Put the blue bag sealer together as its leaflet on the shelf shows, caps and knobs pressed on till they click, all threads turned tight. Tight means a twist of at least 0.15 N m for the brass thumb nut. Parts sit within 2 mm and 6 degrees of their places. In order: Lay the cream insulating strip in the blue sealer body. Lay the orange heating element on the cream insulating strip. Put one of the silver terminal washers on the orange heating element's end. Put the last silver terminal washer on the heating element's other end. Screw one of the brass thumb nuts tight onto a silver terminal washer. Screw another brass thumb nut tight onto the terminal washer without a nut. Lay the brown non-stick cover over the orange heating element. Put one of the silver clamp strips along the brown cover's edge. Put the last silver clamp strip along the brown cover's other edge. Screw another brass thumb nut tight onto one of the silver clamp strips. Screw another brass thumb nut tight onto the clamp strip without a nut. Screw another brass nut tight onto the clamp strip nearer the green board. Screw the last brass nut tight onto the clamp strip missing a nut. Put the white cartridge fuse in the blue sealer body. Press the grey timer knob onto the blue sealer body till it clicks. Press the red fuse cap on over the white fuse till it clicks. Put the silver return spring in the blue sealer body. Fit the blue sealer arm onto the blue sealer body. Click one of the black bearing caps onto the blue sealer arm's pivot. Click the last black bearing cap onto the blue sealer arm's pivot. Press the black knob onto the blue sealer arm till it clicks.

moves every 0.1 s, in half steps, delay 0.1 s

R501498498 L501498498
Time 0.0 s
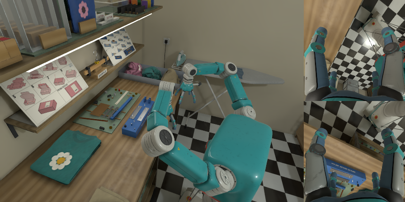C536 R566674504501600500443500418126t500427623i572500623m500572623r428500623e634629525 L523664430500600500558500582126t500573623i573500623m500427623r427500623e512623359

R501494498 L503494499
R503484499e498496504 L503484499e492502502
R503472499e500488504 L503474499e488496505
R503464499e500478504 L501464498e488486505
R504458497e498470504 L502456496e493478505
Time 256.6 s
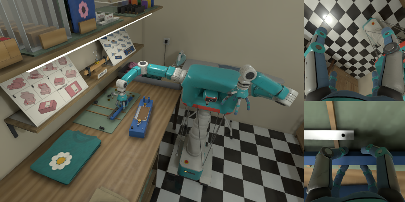C536 R448730545499600495590504544038t500475623i526500623m500526623r474500623e487668610 L628653458500600500405500531126t500573623i573500623m500427623r427500623e693633457

Rt500500499i495500500m500500499r500500501
Rt500506497i493500497m500492497r507500497
Rt500517492i479500489m500477489r522500489
Rt500526486i467500479m500465479r535500478
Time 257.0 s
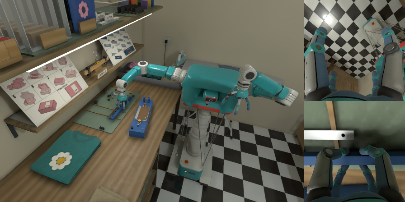C536 R448730545499600495590504544034t500477623i523500623m500525623r475500623e487668610 L628653458500600500405500531126t500573623i573500623m500427623r427500623e693633457

Rt500527484i465500476m500463475r536500475
Rr535500476
hold
Rt500525485
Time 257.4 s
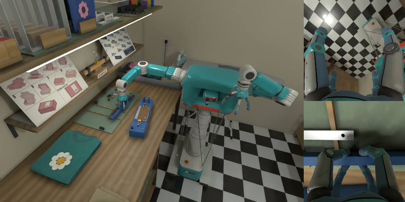C536 R448730546499600495590503544030t500479622i521500622m500523622r477500622e487668610 L628653458500600500405500531126t500573623i573500623m500427623r427500623e693633457

hold
hold
hold
hold
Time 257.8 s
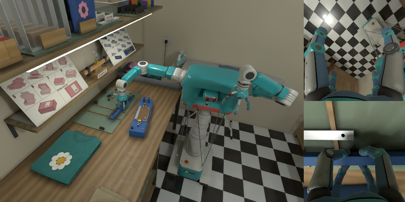C536 R448730545499600495590503544030t500479622i521500622m500523622r477500622e487668610 L628653458500600500405500531126t500573623i573500623m500427623r427500623e693633457

hold
hold
R501480498507500499500
R500470491511500497500
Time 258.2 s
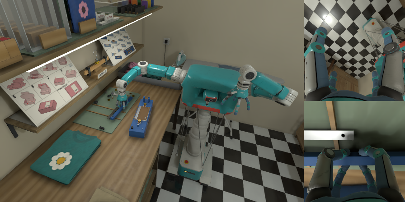C536 R448730546499600496590503544030t500479622i521500622m500523622r477500622e487668610 L628653458500600500405500531126t500573623i573500623m500427623r427500623e693633457

R498476467509498496500
R495486447
R493488442
R493492442e484528450
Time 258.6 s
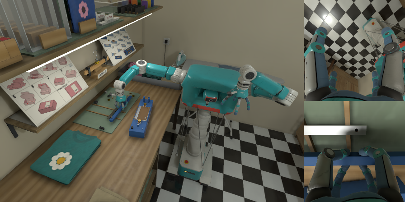C536 R447726539501600501589499545030t500479622i521500622m500523622r477500622e484662600 L628653458500600500405500531126t500573623i573500623m500427623r427500623e693633457

R494496444500498500500
R497500448
R498502462
R499510481
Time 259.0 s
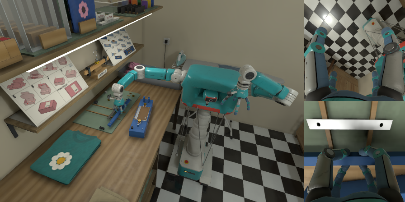C536 R446726526501600502589498546030t500479622i521500622m500523622r477500622e481669589 L628653458500600500405500531126t500573623i573500623m500427623r427500623e693632457

R500510496
hold
hold
hold
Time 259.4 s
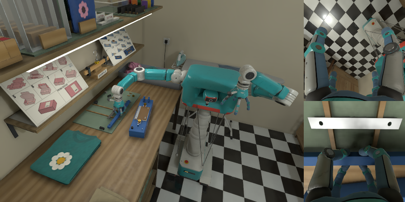C536 R445728524501600502589499546030t500479622i521500622m500523622r477500622e481672587 L628653458500600500405500531126t500573623i573500623m500427623r427500623e693632457

R499498502
R499502502
R502504501
R502502501
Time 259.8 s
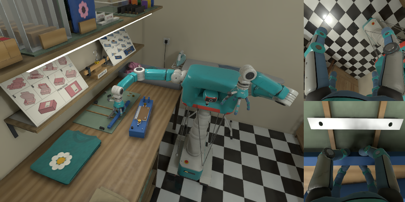C536 R445729524501600502589499546030t500479622i521500622m500523622r477500622e481672587 L628653458500600500405500531126t500573623i573500623m500427623r427500623e693632457

R502496501
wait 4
Ri466501477m499464475r536501476
Rt500521488i470501481m499468480r532501480
Rt500509496i486500494m499485494r515500494
Rt500499500i501500500m500501500r499500500
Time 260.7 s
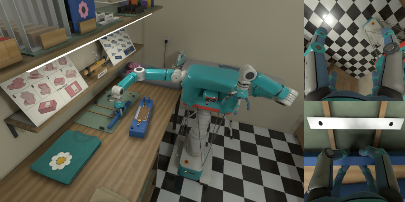C536 R445729524501600502589499546030t500479622i522500622m500523622r477500622e481673587 L628653458500600500405500531126t500573623i573500623m500427623r427500623e693632457

Rt500498500i502500500m500502500r498500500
R501498503t500498500i503500500m500503500r497500500
Rt500497500i503500500m500503500r497500500
hold
hold
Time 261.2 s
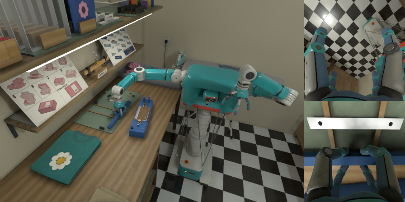C536 R445729525501600502589499546038t500475623i525500623m500527623r473500623e481672587 L628653458500600500405500531126t500573623i573500623m500427623r427500623e693632457

Rt500499500i501500500
Rt500498500i502500500
hold
Rm500501500
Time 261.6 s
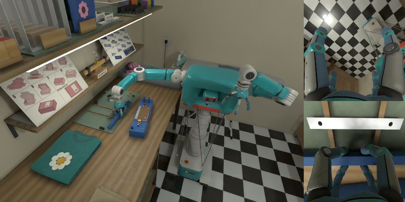C536 R445729525501600502589499546041t500473623i527500623m500528623r472500623e481672587 L628653458500600500405500531126t500573623i573500623m500427623r427500623e693632457

Rr499500500
hold
Rt500499500
hold
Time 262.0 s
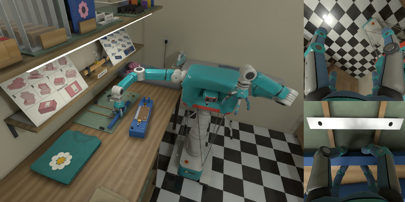C536 R445729525501600502589499546043t500472623i528500623m500528623r472500623e481672587 L628653458500600500405500531126t500573623i573500623m500427623r427500623e693632457

hold
R500498500
hold
hold
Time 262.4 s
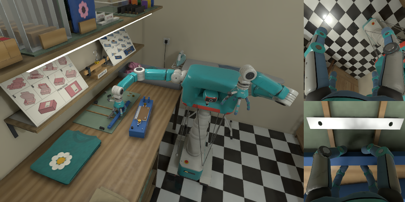C536 R445729525501600502589499546044t500471623i528500623m500529623r471500623e481673587 L628653458500600500405500531126t500573623i573500623m500427623r427500623e693632457

R501490503497500501500t500498500i502500500m500502500r498500500
R501484503
R502476501500500500500
R497470501t500504500i497500500m500496500r504500500
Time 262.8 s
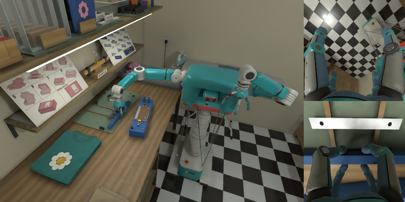C536 R445728525500600501589500546046t500470623i529500623m500530623r470500623e481671588 L628653458500600500405500531126t500573623i573500623m500427623r427500623e693632457

R484464507
R470462513
R458466518t500509497i487500495m500486495r513500495
R455476519t500501500i499500500m500499500r501500500
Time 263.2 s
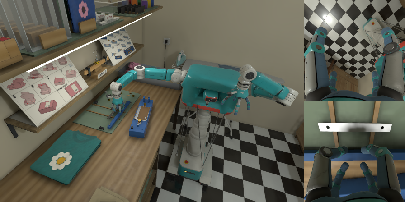C536 R443722525500600501589499546040t500473623i527500623m500527623r473500623e481668587 L628653458500600500405500531126t500573623i573500623m500427623r427500623e693632457

R464486515t500508497i488500496m500487495r512500496
R476490510t500497502i505500503m500505502r495500503
R490494506m500505502r495500502
R498496504t500495502
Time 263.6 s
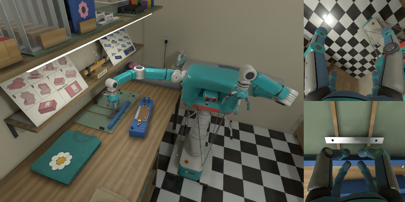C536 R434717529501600501589499546025t500479621i519500621m500518620r481500621e480668584 L628653458500600500405500531126t500573623i573500623m500427623r427500623e693632457

hold
hold
R490514506
R480532507
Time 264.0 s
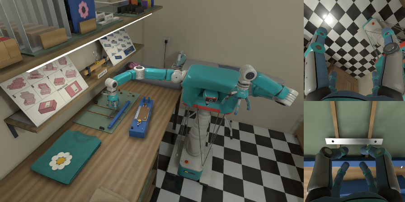C536 R434717529500600501589499546037t500475623i525500623m500525623r475500623e480668584 L628653458500600500405500531126t500573623i573500623m500427623r427500623e693632457

R483546506
R491548504
R498540504
R501526503
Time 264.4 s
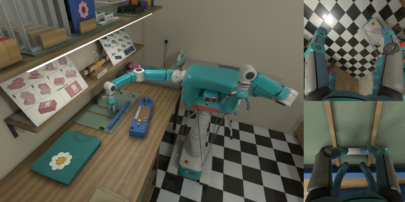C536 R430726530501600501589499546037t500474623i526500623m500525623r474500623e480673582 L628653458500600500405500531126t500573623i573500623m500427623r427500623e693632457

R501510503
hold
R500498500
hold
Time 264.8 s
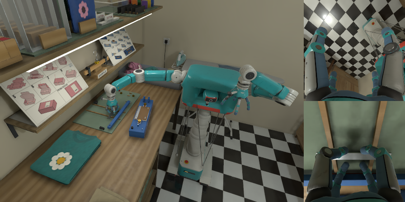C536 R430730530500600501589499546037t500474623i526500623m500525623r474500623e480675582 L628653458500600500405500531126t500573623i573500623m500427623r427500623e693632457

hold
R501502503502500501500
R501508503t500504500i495500500m500496500r504500500
Rt500505500i494500500m500495500r505500500
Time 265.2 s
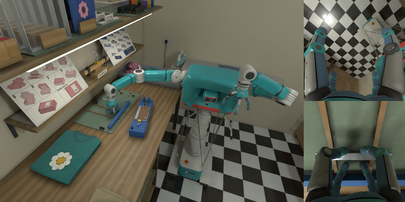C536 R430730530500600501589499546037t500474623i526500623m500525623r474500623e480675582 L628653458500600500405500531126t500573623i573500623m500427623r427500623e693632457

Rt500505500m500495500r505500500
Rt500505500i494500500m500495500r505500500
Rt500505500i494500500m500499500r505500500
Rt500503499i494500498m500494498r506500498
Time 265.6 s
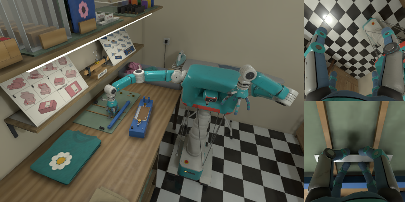C536 R430732530500600501589499546029t500479623i521500624m500521623r478500623e480675582 L628653458500600500405500531126t500573623i573500623m500427623r427500623e693632457

R500498500t500510495i483500491m500483492r516500492
Rt500517490i474500483m500473484r526500484
Rt500519489i473500482m500471482r527500483
Rt500517490m500473483
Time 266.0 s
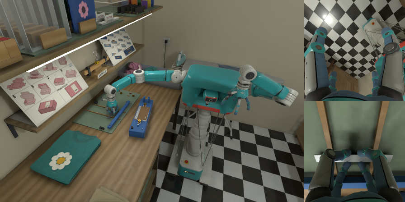C536 R430732530500600501589499546023t500482622i517500623m500519623r481500622e480675582 L628653458500600500405500531126t500573623i573500623m500427623r427500623e693632457

hold
hold
R502490501
R502478501
